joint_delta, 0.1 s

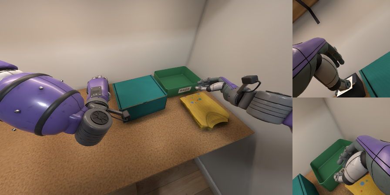R joints 89 85 -74 130 14 -36 145, 535 -242 181, 53 69 -50, 79 -61 0, 21, tips 15 29 124, 21 65 125, 4 65 125, -13 66 122. L joints 139 37 -136 141 4 -111 129, 510 175 178, 69 20 -70, -67 -20 -72, 42, tips 15 -17 125, 21 -74 125, 4 -74 125, -13 -75 122. Torso joints 363. Base. Head 0 46. Camera 186 0 464, 70 0 -72, 0 -100 0

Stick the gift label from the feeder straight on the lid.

R512500488500499500502499t500500500i500500500 L442567462468345503479492t500495500i500504500m500504500r500504500 B500500500 E500501
